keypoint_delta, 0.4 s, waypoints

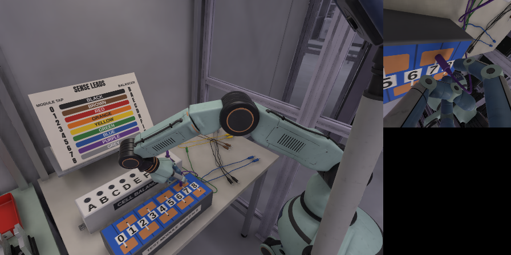R -30 615 573, 59 76 28, 65 -65 38, 28, tips 0 28 100, 17 9 146, -17 9 145. Base. Camera 742, 2 54 84, 100 -3 0

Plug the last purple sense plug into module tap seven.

R498485505495501498492509494t500500503i500500501m500501501
